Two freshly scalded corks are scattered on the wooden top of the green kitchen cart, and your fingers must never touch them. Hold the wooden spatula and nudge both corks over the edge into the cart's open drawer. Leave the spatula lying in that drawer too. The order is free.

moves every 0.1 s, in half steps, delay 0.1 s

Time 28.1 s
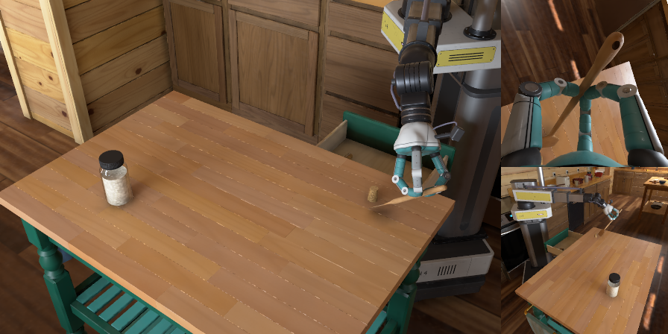C537 R579683464498568426402484488004t500483631i505505632m495505632e588641533

R493500533502500504500
R492500537
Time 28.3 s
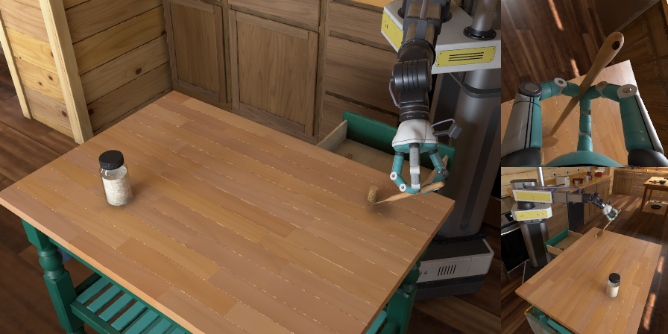C537 R579683467497568427402483488004t500483631i505505632m495505632e588641535

R490500539
R487502548
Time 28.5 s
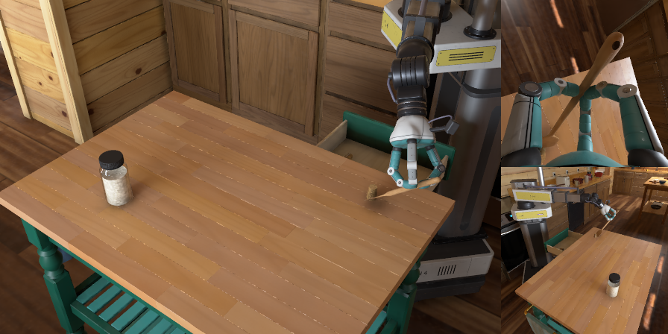C537 R578683471497568427402483488004t500483631i505505632m495505632e588641539

R484500556
R481500564
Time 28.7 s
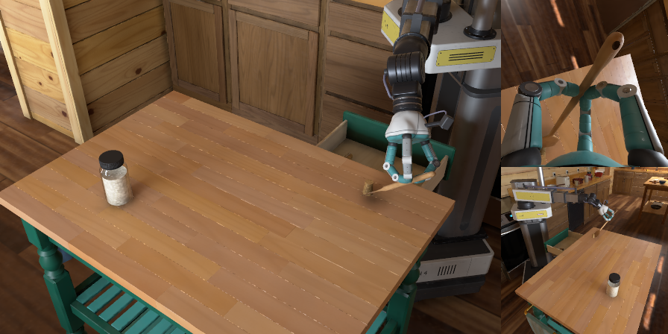C537 R576683476497568427402483488004t500483631i505505632m495505632e587641543

R477500571
R477500573
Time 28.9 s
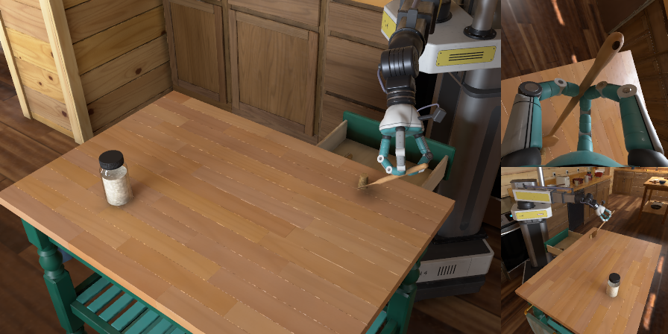C537 R574683483497568427402483488004t500483631i505505632m495505632e586641549

R477500573
R477502571
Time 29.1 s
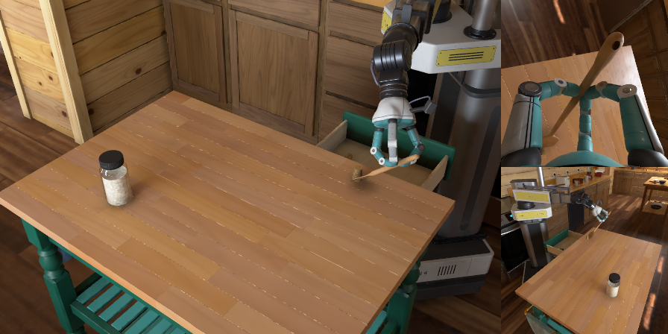C537 R572683491497568427402483488004t500483631i505505632m495505632e584641557

R477502571
R479500569
